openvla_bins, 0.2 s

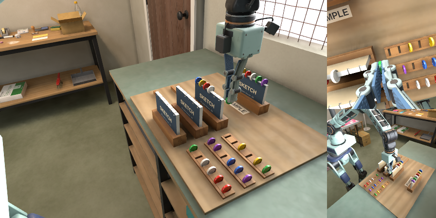R 184 -40 579, 7 82 56, 40 49 -77, 4. Base. Camera 457, -7 -82 -56

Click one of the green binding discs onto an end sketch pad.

116 111 151 128 128 128 0 128 128 128
